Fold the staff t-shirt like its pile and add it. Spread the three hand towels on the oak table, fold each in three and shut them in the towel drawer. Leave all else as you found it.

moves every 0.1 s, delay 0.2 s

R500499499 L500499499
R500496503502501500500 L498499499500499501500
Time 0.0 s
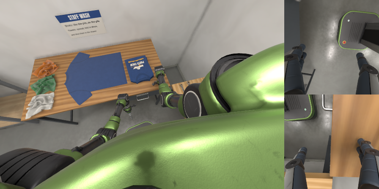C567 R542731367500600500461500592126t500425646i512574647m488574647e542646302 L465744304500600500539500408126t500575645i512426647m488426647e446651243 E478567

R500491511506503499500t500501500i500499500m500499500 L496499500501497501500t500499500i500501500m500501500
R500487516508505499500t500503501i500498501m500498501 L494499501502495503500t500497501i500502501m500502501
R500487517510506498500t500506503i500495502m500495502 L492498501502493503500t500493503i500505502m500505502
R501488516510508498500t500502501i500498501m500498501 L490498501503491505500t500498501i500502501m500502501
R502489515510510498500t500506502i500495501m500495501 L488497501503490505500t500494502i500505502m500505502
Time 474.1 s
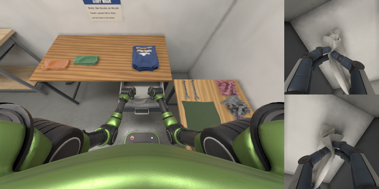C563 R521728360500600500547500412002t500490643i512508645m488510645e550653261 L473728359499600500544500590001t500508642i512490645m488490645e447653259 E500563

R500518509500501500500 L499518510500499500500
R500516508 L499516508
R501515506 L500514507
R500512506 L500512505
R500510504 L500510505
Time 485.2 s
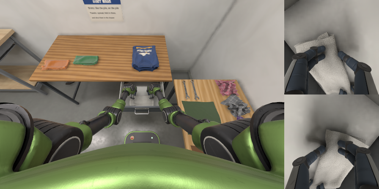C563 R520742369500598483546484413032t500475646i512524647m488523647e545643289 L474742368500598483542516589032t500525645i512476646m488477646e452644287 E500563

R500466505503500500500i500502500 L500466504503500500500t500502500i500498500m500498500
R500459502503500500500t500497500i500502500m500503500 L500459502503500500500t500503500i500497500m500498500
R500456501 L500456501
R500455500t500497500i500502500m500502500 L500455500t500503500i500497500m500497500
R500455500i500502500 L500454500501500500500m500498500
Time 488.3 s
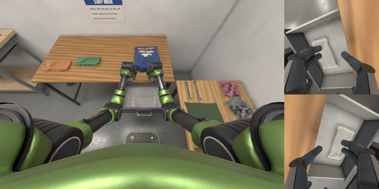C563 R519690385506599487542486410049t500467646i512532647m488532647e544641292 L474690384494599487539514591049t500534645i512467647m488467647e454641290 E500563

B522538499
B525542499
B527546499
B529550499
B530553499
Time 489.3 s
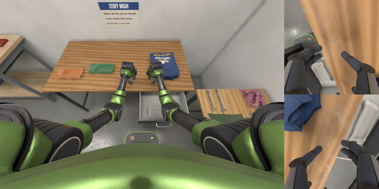C563 R519690385506599487542486410049t500467646i512532647m488532647e546641290 L474690384494599487539514591049t500534645i512467647m488467647e456641289 E500563

B537563499
B537564499
B537564498
B537563498
B537562499
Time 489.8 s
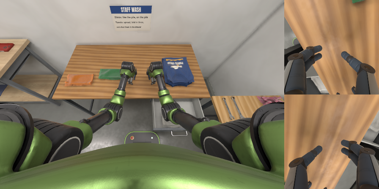C563 R519690384506599487542486410049t500467646i512532647m488532647e547641290 L474690384494599487539514591049t500534645i512467647m488467647e457641288 E500563

B536562499
B535560499
B534558499
B533556499
B531553499
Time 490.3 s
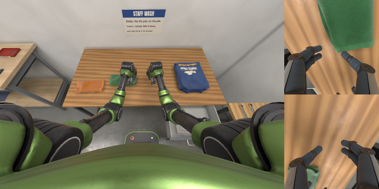C563 R520690384506599487542486410049t500467646i512532647m488532647e547641290 L474690384494599487539514591049t500534645i512467647m488467647e457641288 E500563

L501499499 B529549499
B527546499
B525543499
B522539499
B520534499
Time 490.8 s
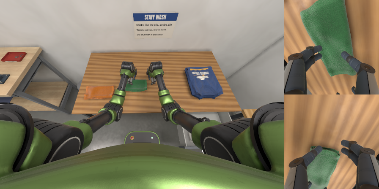C563 R520690384506599487542486410049t500467646i512532647m488532647e546641290 L475690383494599487539514591049t500534645i512467647m488467647e456641289 E500563

B518530500
B515525500
B512520500
B509515499
B506510500
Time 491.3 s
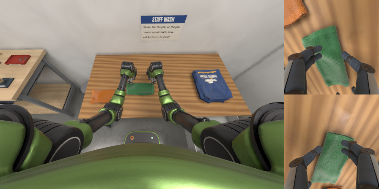C563 R520690384506599487542486410049t500467646i512532647m488532647e545641290 L475690383494599487539514591049t500534645i512467647m488467647e455641289 E500563

B503505500
hold
hold
hold
hold
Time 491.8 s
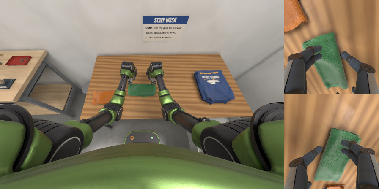C563 R520690384506599487542486410049t500467646i512532647m488532647e544641291 L475690384494599487539514591049t500534645i512467647m488467647e454642290 E500563

hold
hold
hold
hold
hold
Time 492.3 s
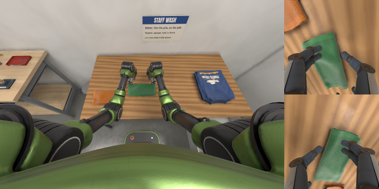C563 R519690384506599487542486410049t500467646i512532647m488532647e543641292 L474690384494599487539514591049t500534645i512467647m488467647e453641290 E500563

R500503498 L500503498
R500507497 L499507498
R500513496500501500500 L498513497
R500517496 L497517497500501500500
R500519496 L498520497
R500521496500501500500 L498521498
R500521497 L499521498
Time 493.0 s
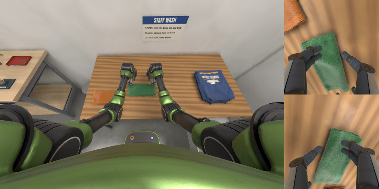C563 R519694384506599487541486410049t500467646i512532647m488532647e543642291 L474694383494599487539514591049t500534645i512467647m488467647e453642290 E500563

R500520498 L499520499
R500517498 L500517499
R500514499t500502500i500499500m500499500 L500513499
R500508498t500501500 L500508498t500496500i500503500m500503500
R500504497500500500500t500503500i500497500m500497500 L500504497500501500500t500497500
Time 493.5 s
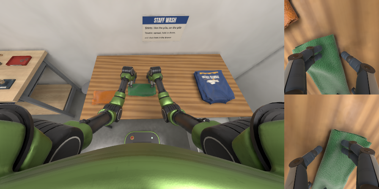C563 R519703383506599487540485410049t500467646i512532647m488532647e543642290 L473703383494599487540515591049t500534645i512467647m488467647e453642289 E500563

R501502496499500499500t500505498i500496499m500496499 L500501497499501500500t500495499i500504499m500504499
R501502496498500499500t500511497i500492498m500492498 L500501496t500488497i500510498m500510498
R500501496t500517495i500487497m500486497 L500501497498500501500t500481494i500516496m500516496
R500500497498500500500t500516495i500486497m500486497 L500500497t500477492i500520495m500520495
R500500497498500499500t500519493i500482496m500482496 L500500497498500501500t500483494i500516496m500517496
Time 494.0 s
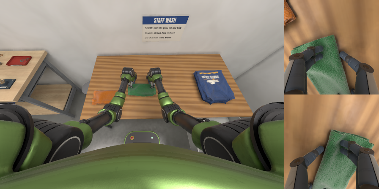C563 R520705383507599486540484410039t500473644i512529646m488529646e543642290 L473705383494599486541515590038t500527644i512472646m488472646e453642290 E500563

R500500497498500499500t500512496i500487497 L499500496498500501500t500492498i500509498m500510498
R500500496498500499500t500506499i500493499m500492498 L499500496497500501500t500500503i500502502m500504501
R501500496497500499500t500502502i500496501m500496500 L499500496497500501500t500502503i500500502m500502501
R501500496497500499500t500500502i500498501m500498501 L499500496497500502500t500504503i500498502m500499502
R501500496497500499500t500501501m500497500 L499500496497500502500t500507503i500495502m500496502
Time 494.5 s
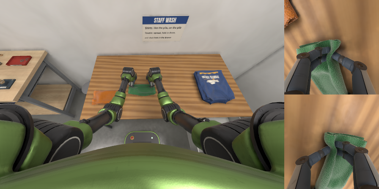C563 R519705381508598483540481410008t500489640i512514643m488515644e543642291 L473705381492598483540519590003t500508639i512489643m488488643e453642290 E500563

R501501496497500499500i500498500 L499500496497500502500t500509504i500493503m500493503
R501501496496500498500t500503500 L500500496496500502500t500507503i500495502m500495502
R501501496496500498500t500506499i500495499m500494499 L500501497t500501501i500499501m500499501
R500501497496500498500t500506498 L500502497496500501500t500497499i500504499m500504499
Lt500494498i500506498m500506498
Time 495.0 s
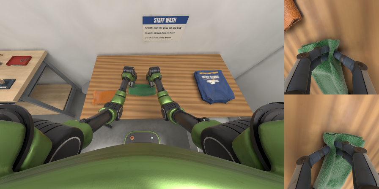C563 R520705380509597479540477411010t500488643i512514645m488515645e542641293 L473704380490597479540524589012t500515643i512485645m488485645e454641292 E500563

Rt500503499i500496499 Li500504499m500505499
Rt500501500i500498500m500497499 Lt500498500
Rt500502500m500496499 Lt500498500i500502500
Rt500508497i500493498m500492497 Lt500494498i500506498m500506498
R501501498t500513495i500489496m500488496 Lt500491497i500508498m500509497
Rt500518491i500485494m500483493 Lt500486493i500512495m500513494
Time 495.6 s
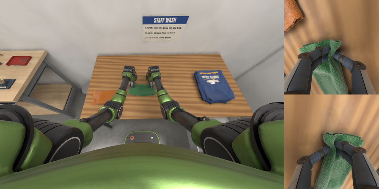C563 R520705380511596475539473412009t500488643i512514645m488514646e542640294 L473705380489596475540527588005t500511642i512489645m488488645e454640293 E500563

Rt500519491i500484494 Lt500485493i500513495m500514494
Ri500484493m500483493 Lt500484492i500514494m500515494
hold
Lt500484492
Lm500515493
hold
Lt500483491i500514494
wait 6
R501500499501500501500 L499500499501500500500
R501499499502500501500 L499499499502499499500
R501498498503500502500t500518490 L499498499504499498500
R501496498504500502500 L499496498505499497500
R502494497506500503500 L498494497506500497500
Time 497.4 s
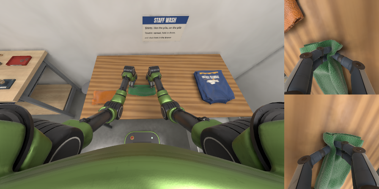C563 R520704380510597476539474412006t500490643i512512645m488513645e542640294 L473704379490597476540526588000t500508642i512492644m488491645e454640293 E500563

R502492497507500504500 L498491497507500496500
R502489497508499505500 L498489496507499496500
R502486496508499505500 L499486495508499495500
R502484496508499505500 L499485494508499495500
R501483495508500505500 L499483494508500495500
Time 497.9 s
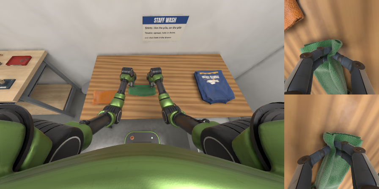C563 R520702379505599485541484410006t500489643i512512645m488512645e544644288 L473702379495599485540516590000t500508642i512492644m488491645e452643287 E500563

R501481493507499503500t500519490 L498481493507500497500
R501478491507499502500 L499478491506501498500
R500474489506499501500 L499475488506501499500
R500473487505499500500 L499473486505501500500
R500472486504499500500 L499472485504501500500
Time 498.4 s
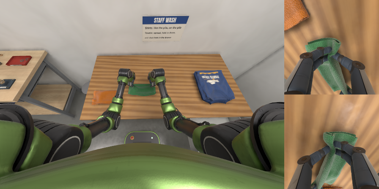C563 R520694377500600495542496409006t500489643i512512644m488512645e546647280 L473694376500600495540505591000t500508642i512492644m488491644e450647279 E500563

R500473484504499500500 L500473485503501500500
R501473485503499500500 L500474485503501500500
R501474484502499500500 L500475485
R501475485502499500500 L500476484502501500500
R500477485 L500477485
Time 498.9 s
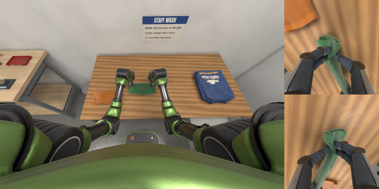C563 R520683371500600501543501410006t500489643i512512644m488512645e548650274 L473683371500600501542499591000t500508642i512492644m488492644e449650273 E500563

R500480486501499500500 L500480486501501500500
R501483488501499500500 L500483488501501500500
R501486490 L499487490
R501489492 L499490492
L499493494
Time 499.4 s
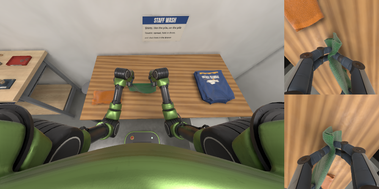C563 R520675366500600503544503410006t500489643i512511644m488512645e548651271 L473675366500600503543497590000t500508642i512493644m488492644e449651269 E500563

hold
hold
hold
hold
hold
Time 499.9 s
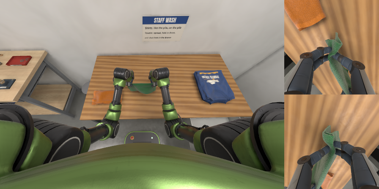C563 R520673365500600503545503411006t500489643i512511644m488512645e548651270 L473673364500600503543497590000t500508642i512493644m488492644e449651268 E500563

hold
hold
hold
hold
hold
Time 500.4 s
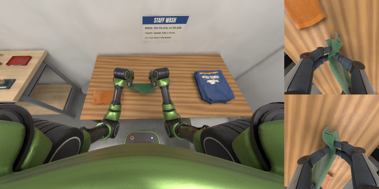C563 R520673365500600503545503411006t500489643i512511644m488512645e548651270 L473673364500600503543497590000t500508642i512493644m488492644e449651268 E500563

hold
hold
hold
hold
hold
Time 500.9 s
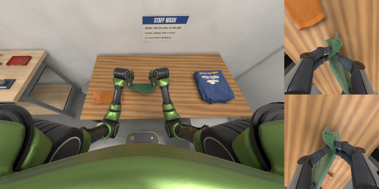C563 R520673365500600503545503411006t500489643i512511644m488512645e548651270 L473673364500600503543497590000t500508642i512493644m488492644e449651268 E500563

hold
hold
hold
hold
hold
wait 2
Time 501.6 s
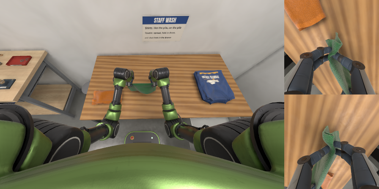C563 R520673365500600503545503411006t500489643i512511644m488512645e548651270 L473673364500600503543497590000t500508642i512493644m488492644e449651268 E500563

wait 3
R500502499 L500502499
R500505498 L500505499
R500509498 L500509498
R500512497 L500512498
R500515497 L500515497
R500518496 L500518496
R500519496 L500520496
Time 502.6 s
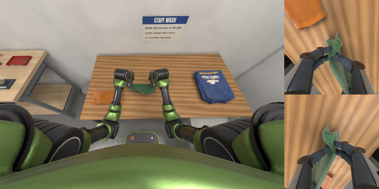C563 R520675364500600503545503411006t500489643i512511644m488512645e548651269 L473675364500600503543497590000t500508642i512493644m488492644e448651267 E500563

R500520495 L500521495
R500521495 L500521495
R500521495 L500521495
R500521495 L500520495
R500521495 L500521495
